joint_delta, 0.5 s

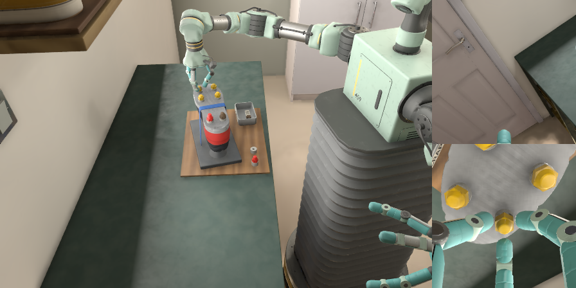R joints 89 50 -74 78 -143 133 155, 553 -381 224, 0 0 -100, 100 5 0, 27, tips 0 -21 146, 19 11 147, -18 11 147. L joints -5 45 69 120 -103 95 -141, 359 477 370, 89 -45 -7, -45 -89 -2, 142, tips 0 82 147, 71 -41 147, -71 -41 147. Torso joints 405. Base. Camera 679 778 927, -11 -75 -65, -98 20 -6

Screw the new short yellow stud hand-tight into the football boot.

R510505461506543451281501i500500500m500500499 B500500500
